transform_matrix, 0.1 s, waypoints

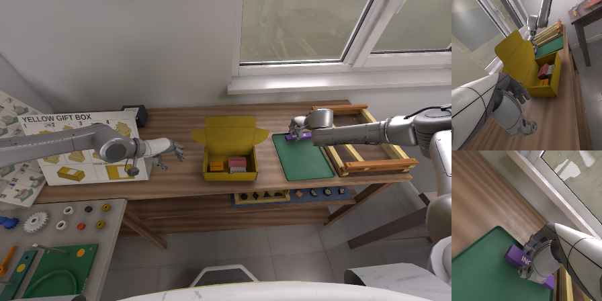R 737 -405 32, 1 -8 -100, 100 10 0, 25, tips 15 29 134, 25 70 135, 7 70 135, -11 70 131. L 543 166 133, 8 -11 -99, -57 81 -14, 49, tips 13 -18 134, 25 -83 135, 7 -83 135, -11 -84 131. Base. Camera 133 -6 702, 62 -5 -78, -8 -100 0
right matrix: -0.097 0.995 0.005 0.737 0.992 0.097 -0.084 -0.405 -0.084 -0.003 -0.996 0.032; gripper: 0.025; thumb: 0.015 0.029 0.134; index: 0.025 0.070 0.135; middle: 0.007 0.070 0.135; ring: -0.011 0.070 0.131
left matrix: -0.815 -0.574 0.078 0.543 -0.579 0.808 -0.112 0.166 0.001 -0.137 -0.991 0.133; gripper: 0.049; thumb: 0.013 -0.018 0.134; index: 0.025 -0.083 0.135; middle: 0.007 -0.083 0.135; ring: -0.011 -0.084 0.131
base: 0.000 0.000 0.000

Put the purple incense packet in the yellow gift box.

right matrix: -0.108 0.994 0.004 0.729 0.990 0.107 -0.088 -0.399 -0.088 -0.006 -0.996 0.090; gripper: 0.011; thumb: 0.016 0.043 0.130; index: 0.024 0.062 0.133; middle: 0.007 0.067 0.134; ring: -0.011 0.068 0.131
left matrix: -0.819 -0.569 0.077 0.542 -0.574 0.811 -0.113 0.167 0.002 -0.136 -0.991 0.133; thumb: 0.013 -0.019 0.134; ring: -0.011 -0.083 0.131
